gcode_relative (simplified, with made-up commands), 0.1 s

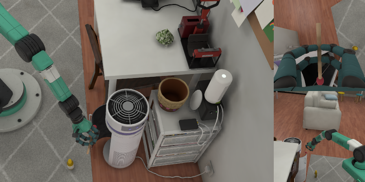R 99 -772 453, 3 -60 -80, -59 64 -50, 5, tips 18 -10 130, 18 11 131, -18 10 129, -18 -10 130. Camera -338 -1284 1982, 45 32 -83, 70 -70 11

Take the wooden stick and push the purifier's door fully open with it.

G91 G1 X8.4 Y6.6 Z-5.8 A0.0 B-0.5 C0.0 S0.0
